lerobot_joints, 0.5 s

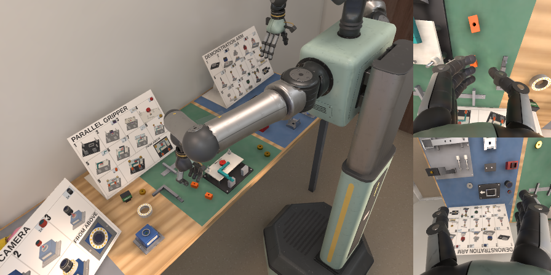R joints 138 37 -123 121 -70 31 79, 447 -187 343, 0 0 -100, 0 100 0, 126, tips 0 -75 145, 23 74 147, 0 74 147, -23 74 147. L joints 94 83 -117 111 -69 -7 26, 378 468 77, -1 -1 -100, 0 100 -1, 24, tips 0 21 145, 23 -20 147, 0 -20 147, -23 -20 147. Torso joints 770. Base. Camera -354 990 1098, 56 -49 -67, -71 -70 -9
{"right_j1.pos": 137.9, "right_j2.pos": 37.1, "right_j3.pos": -122.6, "right_j4.pos": 121.5, "right_j5.pos": -69.8, "right_j6.pos": 30.8, "right_j7.pos": 79.0, "right_grip.pos": 100, "right_thumb_x.pos": 0.0, "right_thumb_y.pos": -75.3, "right_thumb_z.pos": 145.1, "right_index_x.pos": 23.0, "right_index_y.pos": 73.7, "right_index_z.pos": 146.7, "right_middle_x.pos": 0.0, "right_middle_y.pos": 73.7, "right_middle_z.pos": 146.7, "right_ring_x.pos": -23.0, "right_ring_y.pos": 73.7, "right_ring_z.pos": 146.7, "left_j1.pos": 94.2, "left_j2.pos": 82.9, "left_j3.pos": -117.0, "left_j4.pos": 110.7, "left_j5.pos": -68.6, "left_j6.pos": -6.8, "left_j7.pos": 26.2, "left_grip.pos": 19, "left_thumb_x.pos": 0.0, "left_thumb_y.pos": 21.5, "left_thumb_z.pos": 145.1, "left_index_x.pos": 23.0, "left_index_y.pos": -19.9, "left_index_z.pos": 146.6, "left_middle_x.pos": 0.0, "left_middle_y.pos": -20.0, "left_middle_z.pos": 146.5, "left_ring_x.pos": -23.0, "left_ring_y.pos": -19.7, "left_ring_z.pos": 146.8, "t1.pos": 769.6, "forward.pos": 0.0, "left.pos": 0.0, "turn_left.pos": 0.0}

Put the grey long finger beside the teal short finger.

{"right_j1.pos": 138.0, "right_j2.pos": 37.2, "right_j3.pos": -122.6, "right_j4.pos": 121.6, "right_j5.pos": -69.9, "right_j6.pos": 30.8, "right_j7.pos": 79.0, "right_grip.pos": 100, "right_thumb_x.pos": 0.0, "right_thumb_y.pos": -75.3, "right_thumb_z.pos": 145.1, "right_index_x.pos": 23.0, "right_index_y.pos": 73.6, "right_index_z.pos": 146.8, "right_middle_x.pos": 0.0, "right_middle_y.pos": 73.6, "right_middle_z.pos": 146.8, "right_ring_x.pos": -23.0, "right_ring_y.pos": 73.6, "right_ring_z.pos": 146.8, "left_j1.pos": 94.5, "left_j2.pos": 78.1, "left_j3.pos": -120.2, "left_j4.pos": 94.4, "left_j5.pos": -64.4, "left_j6.pos": -1.1, "left_j7.pos": 16.3, "left_grip.pos": 19, "left_thumb_x.pos": 0.0, "left_thumb_y.pos": 21.7, "left_thumb_z.pos": 145.1, "left_index_x.pos": 23.0, "left_index_y.pos": -20.1, "left_index_z.pos": 146.6, "left_middle_x.pos": 0.0, "left_middle_y.pos": -20.1, "left_middle_z.pos": 146.2, "left_ring_x.pos": -23.0, "left_ring_y.pos": -20.3, "left_ring_z.pos": 147.0, "t1.pos": 769.6, "forward.pos": 0.0, "left.pos": 0.0, "turn_left.pos": 0.0}
